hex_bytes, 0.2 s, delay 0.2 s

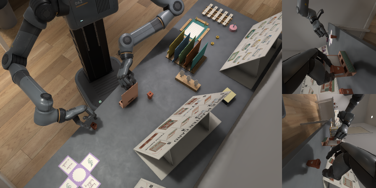R -234 1114 447, 64 68 -35, 60 -16 78, 20, tips 17 21 124, 26 72 125, 6 44 75, -13 40 67. L -49 1101 630, 52 67 -53, 60 16 79, 10, tips 17 -28 123, 25 -64 125, 6 -44 67, -13 -41 60. Camera 1195, 0 88 47, 100 0 0

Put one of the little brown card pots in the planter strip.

800800800800800800CA980080080080080080080080080080080080085780E8528017FF7F1FFF800800800800800800800800800800800800
